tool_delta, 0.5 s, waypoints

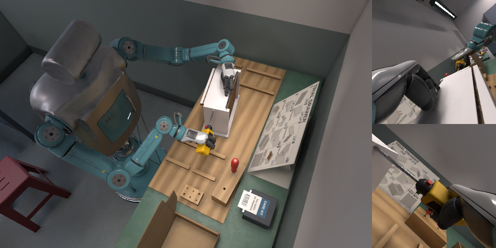R -3 988 478, 45 88 -13, 81 -47 -36, 0, tips 18 54 99, 24 49 111, 5 41 99. L 85 925 710, -7 74 -67, -17 65 74, 0, tips 21 -44 80, 17 -48 125, 6 -44 75. Base. Camera 1172, -9 85 52, 99 11 0

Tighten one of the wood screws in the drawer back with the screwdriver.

R510510497475501498500t506523480i492487490m501489486 L499507512498501500500t500500500i500501500m500500500 B500500500
